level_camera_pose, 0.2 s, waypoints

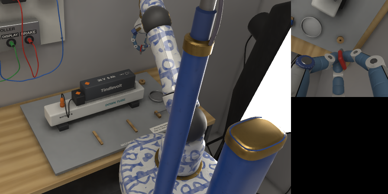R 68 731 1304, 0 100 1, -50 -1 87, 0, tips 0 -6 144, 9 7 145, -6 0 145. Base. Camera 1797, 7 61 79, 99 -11 0
R517683576500600501450499587000t500500500i500500500m500500500 B500500500

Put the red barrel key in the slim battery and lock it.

R513682568500600500431500573055t500535469i458474449m542479445
